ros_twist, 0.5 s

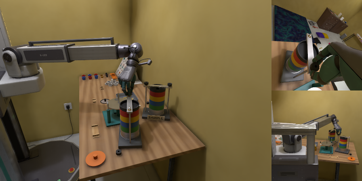R 546 -536 1020, 0 -1 -100, -83 -56 1, 23, tips 13 28 122, 24 65 123, 7 66 123, -8 29 65, -16 31 56. Base. Camera 204 -1240 1376, 43 80 -40, 88 -47 0

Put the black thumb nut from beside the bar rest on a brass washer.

twist: {linear: {x: -0.001, y: 0.001, z: -0.001}, angular: {x: 0.02, y: 0.00, z: 2.00}}
gripper: {position: 0.034}
thumb: {thumb_x: -0.001, thumb_y: -0.011, thumb_z: 0.000}
index: {index_x: 0.000, index_y: 0.016, index_z: 0.001}
middle: {middle_x: 0.000, middle_y: 0.014, middle_z: 0.000}
ring: {ring_x: 0.000, ring_y: 0.001, ring_z: 0.009}
little: {little_x: -0.002, little_y: 0.000, little_z: 0.008}
cmd_vel: {linear: {x: 0.000, y: 0.000}, angular: {z: 0.000}}
